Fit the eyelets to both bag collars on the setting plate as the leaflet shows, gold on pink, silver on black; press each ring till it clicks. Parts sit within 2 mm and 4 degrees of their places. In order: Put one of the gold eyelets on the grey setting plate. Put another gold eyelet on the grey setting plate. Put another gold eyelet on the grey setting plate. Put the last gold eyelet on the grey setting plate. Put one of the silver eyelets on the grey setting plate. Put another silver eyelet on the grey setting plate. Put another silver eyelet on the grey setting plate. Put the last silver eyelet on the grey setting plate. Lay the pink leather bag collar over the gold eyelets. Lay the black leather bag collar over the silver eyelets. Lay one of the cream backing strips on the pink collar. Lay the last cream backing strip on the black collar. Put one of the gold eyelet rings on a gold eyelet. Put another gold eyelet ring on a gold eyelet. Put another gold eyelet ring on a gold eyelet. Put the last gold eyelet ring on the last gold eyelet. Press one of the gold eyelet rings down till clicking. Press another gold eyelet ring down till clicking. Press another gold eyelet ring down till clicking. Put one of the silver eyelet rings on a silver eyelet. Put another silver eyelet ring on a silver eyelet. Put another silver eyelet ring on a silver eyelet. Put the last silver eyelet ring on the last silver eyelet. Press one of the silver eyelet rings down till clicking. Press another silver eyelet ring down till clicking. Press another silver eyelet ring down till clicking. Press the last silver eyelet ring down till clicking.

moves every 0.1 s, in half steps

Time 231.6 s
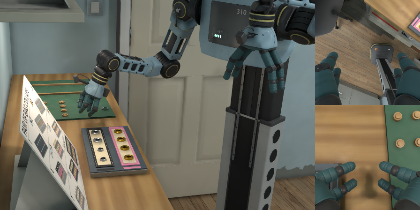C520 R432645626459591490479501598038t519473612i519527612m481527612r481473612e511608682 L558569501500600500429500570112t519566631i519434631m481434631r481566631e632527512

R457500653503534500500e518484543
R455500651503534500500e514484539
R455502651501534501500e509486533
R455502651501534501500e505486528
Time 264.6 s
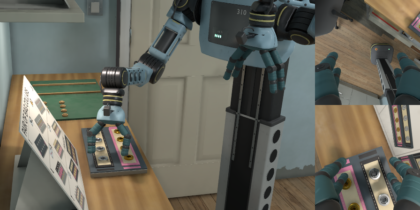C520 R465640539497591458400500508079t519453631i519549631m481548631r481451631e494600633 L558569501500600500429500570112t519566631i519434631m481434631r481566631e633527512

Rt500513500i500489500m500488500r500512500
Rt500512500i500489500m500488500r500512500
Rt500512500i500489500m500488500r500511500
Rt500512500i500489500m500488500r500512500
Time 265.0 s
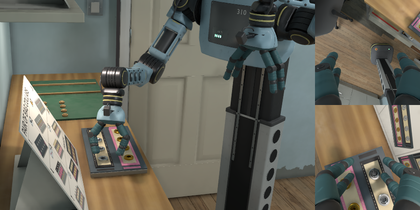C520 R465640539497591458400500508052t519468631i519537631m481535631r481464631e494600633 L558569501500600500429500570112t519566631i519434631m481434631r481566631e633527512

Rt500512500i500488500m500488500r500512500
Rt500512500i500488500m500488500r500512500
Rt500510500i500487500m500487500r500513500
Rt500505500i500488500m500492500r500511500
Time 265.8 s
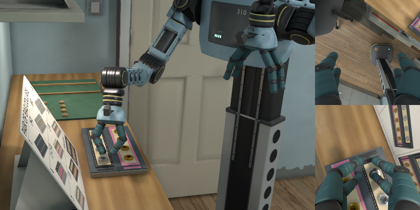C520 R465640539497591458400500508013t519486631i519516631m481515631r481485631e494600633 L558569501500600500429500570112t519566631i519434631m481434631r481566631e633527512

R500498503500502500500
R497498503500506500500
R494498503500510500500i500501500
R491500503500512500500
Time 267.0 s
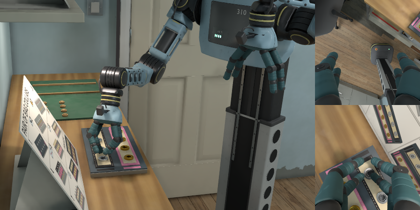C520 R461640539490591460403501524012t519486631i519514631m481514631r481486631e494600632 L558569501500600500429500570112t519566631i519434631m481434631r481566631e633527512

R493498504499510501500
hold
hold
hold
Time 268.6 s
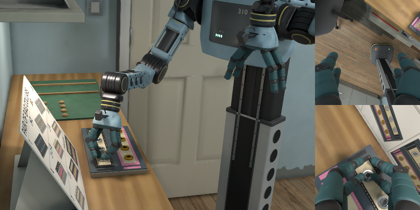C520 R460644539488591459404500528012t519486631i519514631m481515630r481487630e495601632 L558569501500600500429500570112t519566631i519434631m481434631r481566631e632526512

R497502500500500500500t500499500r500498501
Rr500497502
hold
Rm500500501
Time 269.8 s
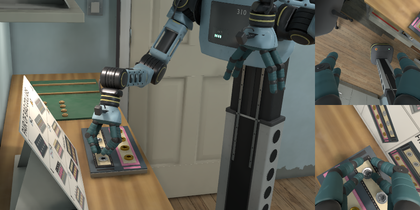C520 R460640539488591459404500528013t519485631i519514631m481515632r481484631e495601632 L558569501500600500429500570112t519566631i519434631m481434631r481566631e633527512

hold
hold
R498500518500504500500
R492498538500508500500
R484498562500514500500
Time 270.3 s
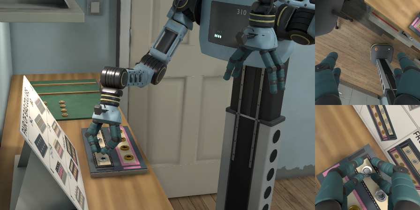C520 R460640541487591459405500530013t519485631i519514631m481515631r481485631e495602634 L558569501500600500429500570112t519566631i519434631m481434631r481566631e633527512

R481498576500516500500
R481500576500516500500
R484500565501512499500
R489500541501508499500
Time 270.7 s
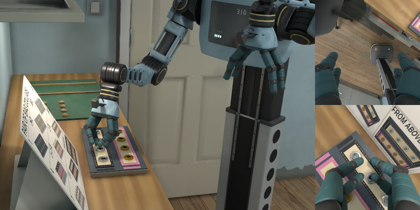C520 R456640554484590461408500539013t519485631i519514631m481515631r481485631e496605644 L558569501500600500429500570112t519566631i519434631m481434631r481566631e633527512

hold
R498500507500502500500
hold
hold
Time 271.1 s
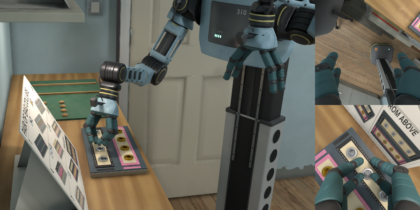C520 R456640556483591461408501540013t519485631i519514631m481515631r481485631e496606646 L558569501500600500429500570112t519566631i519434631m481434631r481566631e633527512

hold
R501506504
R501512504
R503516503
R501516501
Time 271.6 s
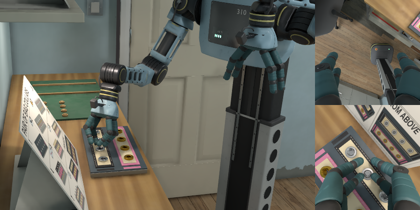C520 R456642556483591461408500540013t519485631i519514631m481515631r481485631e497606646 L558569501500600500429500570112t519566631i519434631m481434631r481566631e633527512

R501518501
R500520503
R500520503
R501524504
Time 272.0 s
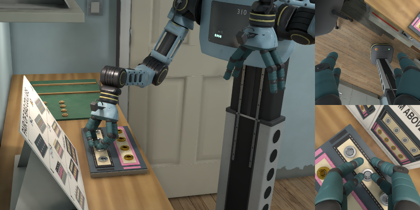C520 R456644556483590461408500540013t519485631i519514631m481515630r481485631e497606646 L558569501500600500429500570112t519566631i519434631m481434631r481566631e633527512

R500526503m500500501
R500526503r500500501
hold
Rm500500502
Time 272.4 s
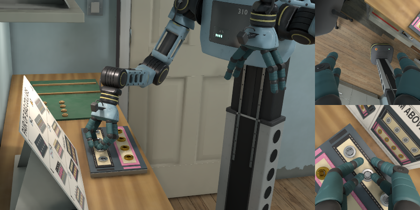C520 R456644556483590461408500540013t519485631i519514631m481515630r481485630e497606646 L558569501500600500429500570112t519566631i519434631m481434631r481566631e632526512

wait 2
R500514503m500500503r500500502
R500502503
R500492503
R500484503
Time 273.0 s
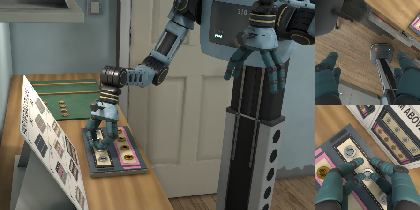C520 R456644556483591462408500540013t519485631i519514631m481514632r481485632e497606645 L558570501500600500429500570112t519566631i519434631m481434631r481566631e632527512

R500478503m500501501
R500476503m500501499r500501499
R503482503r500500499
R501490501r500500499
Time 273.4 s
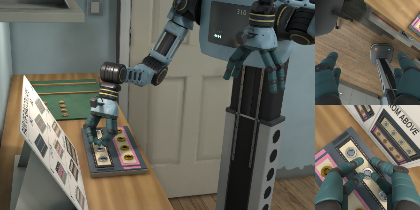C520 R456641556483591461408500540013t519485631i519514631m481515632r481486632e496606646 L558569501500600500429500570112t519566631i519434631m481434631r481566631e633527512

Rm500500499
hold
hold
hold
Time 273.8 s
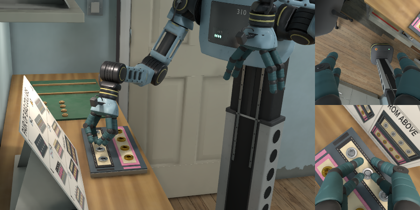C520 R456640556483591461408501540013t519485631i519514631m481515631r481485631e496606645 L558569501500600500429500570112t519566631i519434631m481434631r481566631e633527512

R497498520500504500500e494498514
R492498538500508500500
R484500562500512500500
R481500576500514500500
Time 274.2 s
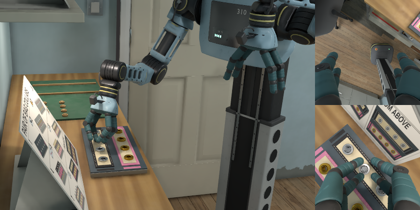C520 R454640561482591462410500544013t519485631i519514631m481515631r481485631e496606650 L558569501500600500429500570112t519566631i519434631m481434631r481566631e633526512

R481500576500514500500
R484500565500514500500
R490500542
hold
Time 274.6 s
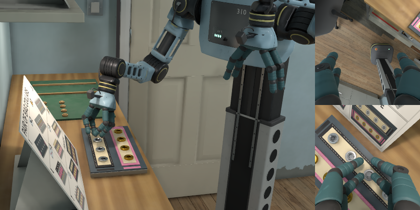C520 R451640572479590463414501551013t519485631i519514631m481515631r481485631e498607659 L558569501500600500429500570112t519566631i519434631m481434631r481566631e633526512

hold
hold
hold
hold
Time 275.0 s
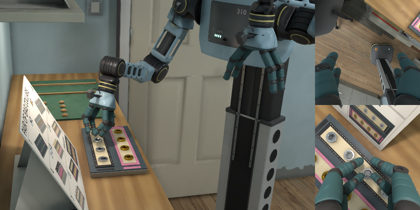C520 R451640573479591463414500551013t519485631i519514631m481515631r481485631e498607659 L558569501500600500429500570112t519566631i519434631m481434631r481566631e633526512

R501508501
R501514499
R501518499
R501518501
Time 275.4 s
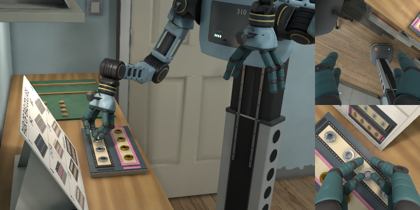C520 R451642572479591463414500551013t519485631i519514631m481515631r481485631e498608659 L558569501500600500429500570112t519566631i519434631m481434631r481566631e633526512

R501518501
R503520503
R503520503
R503526503
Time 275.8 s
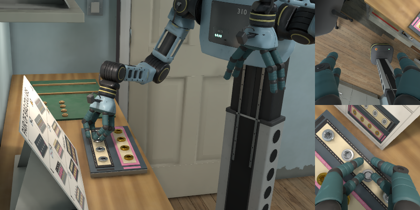C520 R451644572478590463414500551013t519485631i519514631m481515631r481486631e499608659 L558569501500600500429500570112t519566631i519434631m481434631r481566631e633526512

R500528503
R500528503m500499501
hold
hold
R500516503m500499502r500498501
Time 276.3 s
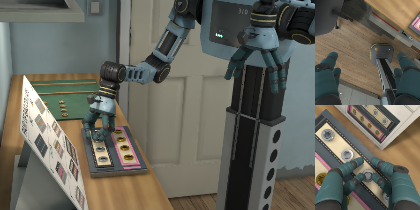C520 R451644572478590463414500551013t519485631i519514631m481515630r481486630e498608658 L558569501500600500429500570112t519566631i519434631m481434631r481566631e632526512

R500504503r500498502
R500494503
R501484504m500499502
R501476504
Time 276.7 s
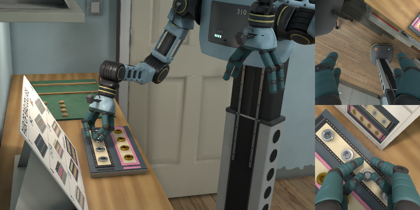C520 R451644572479591464414500551013t519485631i519514631m481514632r481485632e498608658 L557570501500600500429500570112t519566631i519434631m481434631r481566631e632527512

R501472504
Rm500500499r500501499
hold
Rm500501499
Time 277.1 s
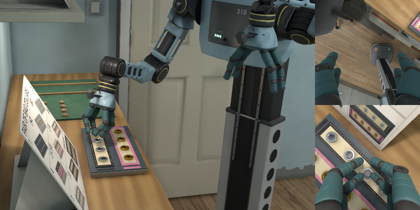C520 R451640573479591463414500551013t519485631i519514631m481514632r481485631e498608659 L558569501500600500429500570112t519566631i519434631m481434631r481566631e633526512

hold
hold
hold
R498498518500504500500
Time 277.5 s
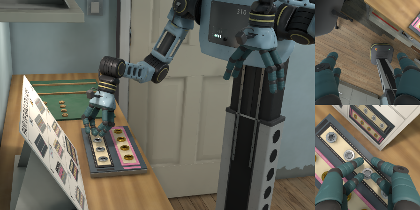C520 R451640573479591463414500551013t519485631i519514631m481515631r481485631e498607659 L558569501500600500429500570112t519566631i519434631m481434631r481566631e633526512

R492498538500508500500
R487498562500512500500
R482500577500514500500e507498554
R482500577500516500500e507496554
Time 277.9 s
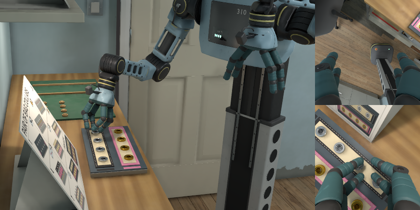C520 R448640583476591465418501557013t519485631i519514631m481515631r481485631e499608665 L558569501500600500429500570112t519566631i519434631m481434631r481566631e633526512

R484500565500514500500
R490500539
hold
R498500507
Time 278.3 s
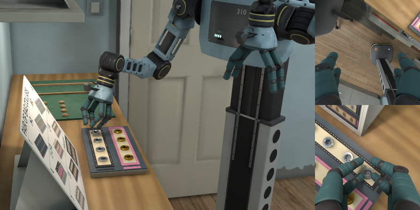C520 R447640589475590466421501561013t519485631i519514631m481515631r481485631e500607671 L558569501500600500429500570112t519566631i519434631m481434631r481566631e633526512

hold
hold
hold
R501508501
R501516501
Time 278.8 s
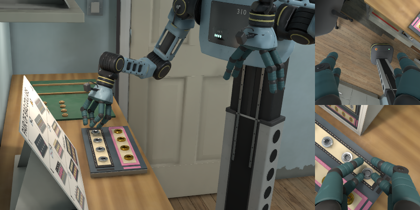C520 R446641589475591466421501561013t519485631i519514631m481515631r481485631e500607671 L558569501500600500429500570112t519566631i519434631m481434631r481566631e633526512

R501520501
R500518503
R500516503
R501518501
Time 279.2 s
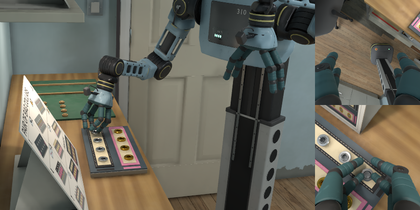C520 R446644589475591466421501561013t519485631i519514631m481515631r481485631e501607671 L558569501500600500429500570112t519566631i519434631m481434631r481566631e633526512

R501520501
R501526501
R500528503
R500528503
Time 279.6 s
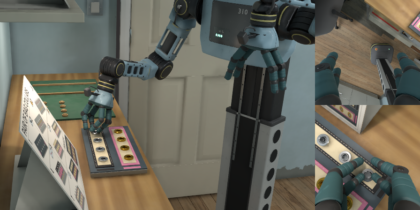C520 R447644589474590466421500561013t519485631i519514631m481515631r481486630e502608671 L558569501500600500429500570112t519566631i519434631m481434631r481566631e632526512

Rr500499502
Rm500499501
Rr500498503
Rm500498501
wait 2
R498516504m500498501r500497503
R498506504
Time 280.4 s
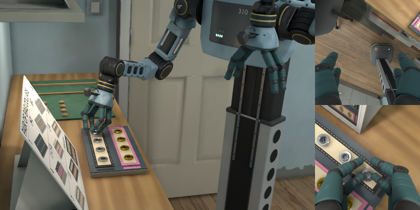C520 R447644589475591466421501561013t519485631i519514631m481516631r481486630e501608671 L558569501500600500429500570112t519566631i519434631m481434631r481566631e632526512

R498494504m500497501
R500484503r500497503
R501478501r500497502
R503474503m500500499r500499500
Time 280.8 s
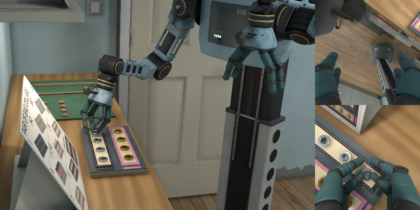C520 R446643589475591466421501561013t519485631i519514631m481513632r481483633e501608671 L557569501500600500429500570112t519566631i519434631m481434631r481566631e632527512

R504480502m500501499r500501498
Rr500502498
Rm500502500
Rm500501500
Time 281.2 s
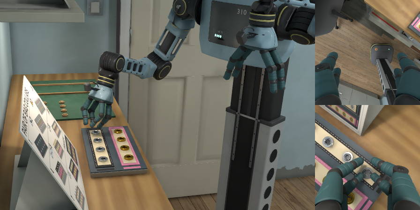C520 R447640589475591466421501561013t519485631i519514631m481514631r481485632e501607671 L558569501500600500429500570112t519566631i519434631m481434631r481566631e633526512

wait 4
R501500501
hold
hold
R501476501t500488500i500512500m500512500r500488500
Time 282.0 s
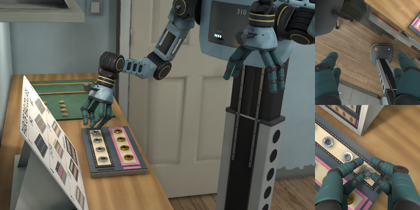C520 R447640589475591466421501561013t519485631i519514631m481514631r481485631e501607671 L558569501500600500429500570112t519566631i519434631m481434631r481566631e633526512

R500448506t500476500i500524500m500524500r500476500
R499418523t500467500i500534500m500534500r500466500
R496402545t500463500i500539500m500539500r500462500
R494394566t500473500i500532500m500532500r500468499e472478529
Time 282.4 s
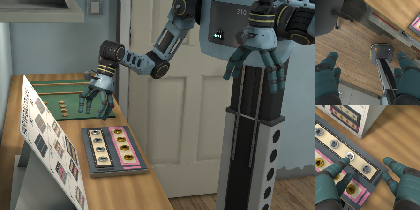C520 R446628592474590466421501561077t519452632i519545632m481545632r481455633e498606672 L558569501500600500429500570112t519566631i519434631m481434631r481566631e633526512

R490398578t500482499i500521499m500521499
R490412575501500499500
R491430563
R496456539
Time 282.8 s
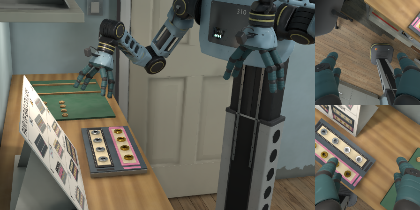C520 R445613604475590466421501561112t519434631i519565631m481566631r481435631e495603677 L558569501500600500429500570112t519566631i519434631m481434631r481566631e633526512

hold
hold
R500498503
hold
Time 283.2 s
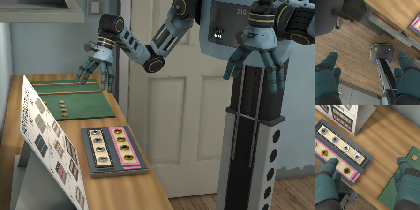C520 R444610606475591466421501561112t519434631i519566631m481566631r481434631e494602678 L558569501500600500429500570112t519566631i519434631m481434631r481566631e632526512

hold
hold
hold
hold
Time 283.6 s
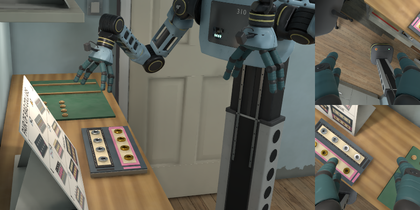C520 R444610607475591466421501561112t519434631i519566631m481566631r481434631e494602678 L558569501500600500429500570112t519566631i519434631m481434631r481566631e633526512

hold
hold
hold
hold
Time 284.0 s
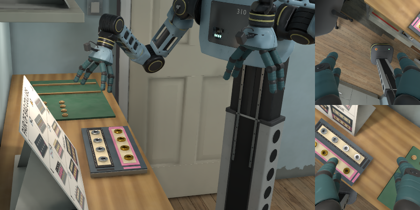C520 R444610607475591466421501561112t519434631i519566631m481566631r481434631e494602678 L558569501500600500429500570112t519566631i519434631m481434631r481566631e633526512

done
